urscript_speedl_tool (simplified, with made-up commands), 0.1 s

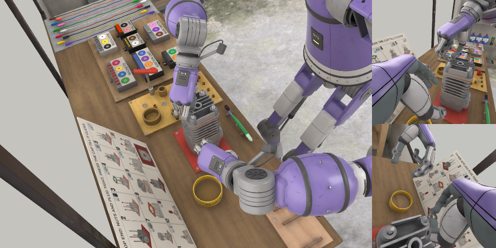R -64 668 533, -2 100 -2, -33 -2 -95, 5, tips 18 32 107, 19 60 108, 6 43 65, -10 42 58. L 14 676 405, 15 78 60, 91 13 -40, 49, tips 15 -15 124, 24 -78 126, 6 -79 125, -10 -41 66. Base. Camera 891, -9 80 59, 99 11 0

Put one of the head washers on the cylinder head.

right: speedl(in_tool([0.010, 0.003, 0.008, 0.00, 0.00, 0.00]), a=5)
right: rq_move(255)
right: set_thumb([0.000, 0.000, 0.000])
right: set_index([0.000, 0.000, 0.000])
right: set_middle([0.000, 0.000, 0.000])
right: set_ring([0.000, 0.000, 0.000])
left: speedl(in_tool([0.000, 0.000, 0.000, 0.00, 0.00, 0.00]), a=5)
left: rq_move(125)
left: set_thumb([0.000, 0.000, 0.000])
left: set_index([0.000, 0.000, 0.000])
left: set_middle([0.000, 0.000, 0.000])
left: set_ring([0.000, 0.000, 0.000])
set_base([0.000, 0.000, 0.00])
